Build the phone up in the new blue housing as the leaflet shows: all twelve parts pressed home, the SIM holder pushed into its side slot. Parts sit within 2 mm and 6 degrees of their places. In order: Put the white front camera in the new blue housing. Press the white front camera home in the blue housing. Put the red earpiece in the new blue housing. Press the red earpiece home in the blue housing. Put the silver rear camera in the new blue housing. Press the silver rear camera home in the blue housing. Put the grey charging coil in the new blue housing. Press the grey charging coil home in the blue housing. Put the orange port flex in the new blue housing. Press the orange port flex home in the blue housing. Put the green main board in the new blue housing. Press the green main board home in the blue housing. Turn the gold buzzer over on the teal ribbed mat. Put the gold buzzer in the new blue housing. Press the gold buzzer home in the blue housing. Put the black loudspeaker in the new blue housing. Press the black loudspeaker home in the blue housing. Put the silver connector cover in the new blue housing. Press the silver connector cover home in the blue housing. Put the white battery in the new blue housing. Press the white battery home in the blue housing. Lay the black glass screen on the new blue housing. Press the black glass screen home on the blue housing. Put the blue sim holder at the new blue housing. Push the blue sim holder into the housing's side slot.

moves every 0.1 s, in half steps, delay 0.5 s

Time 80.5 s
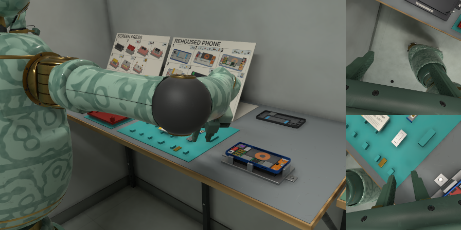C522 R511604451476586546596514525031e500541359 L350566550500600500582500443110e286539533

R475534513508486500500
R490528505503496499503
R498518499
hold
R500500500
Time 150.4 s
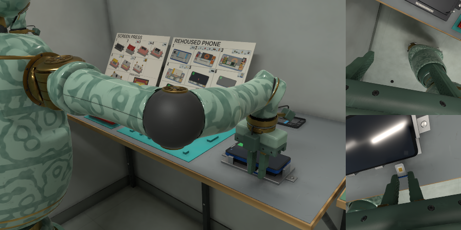C522 R544610409496600503566505425018e497545355 L350566550500600500582500443110e286539533

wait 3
R503500503502500501500
R506502506501502503500
R506500506
R503496503500500500500
hold
R500496500
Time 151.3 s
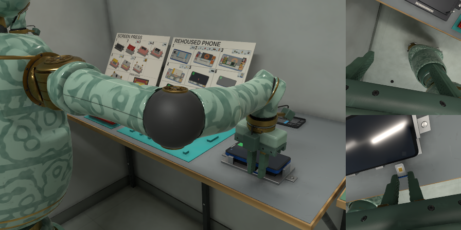C522 R544610410496600503566505425018e497545355 L350566550500600500582500443110e286539533

hold
R502500501
R502502501
R500504500
R500502500
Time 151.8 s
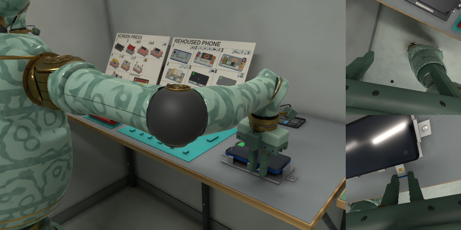C522 R545610411495600504566506425018e498545357 L350566550500600500582500443110e286539533

R501498503
hold
hold
hold
hold
hold
